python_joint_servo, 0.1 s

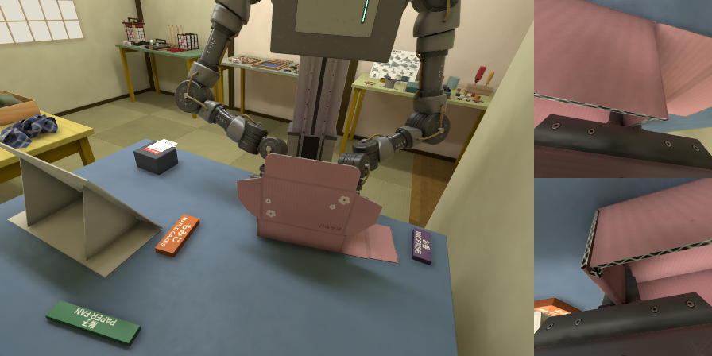R joints 20 27 -81 98 6 -73 80, 385 -130 26, 44 -3 -90, 7 100 0, 8. L joints 7 18 -64 93 30 -60 35, 410 110 21, 53 -3 -85, 6 100 0, 2. Torso joints 934. Base. Camera 1018 -50 586, -83 -10 -55, -16 99 6
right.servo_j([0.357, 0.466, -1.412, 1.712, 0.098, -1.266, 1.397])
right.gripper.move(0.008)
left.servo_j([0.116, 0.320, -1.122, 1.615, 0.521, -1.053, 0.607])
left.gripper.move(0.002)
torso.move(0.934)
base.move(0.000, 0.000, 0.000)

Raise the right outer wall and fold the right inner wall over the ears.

right.servo_j([0.355, 0.465, -1.409, 1.701, 0.095, -1.256, 1.398])
right.gripper.move(0.009)
left.servo_j([0.117, 0.319, -1.122, 1.614, 0.520, -1.052, 0.607])
left.gripper.move(0.035)
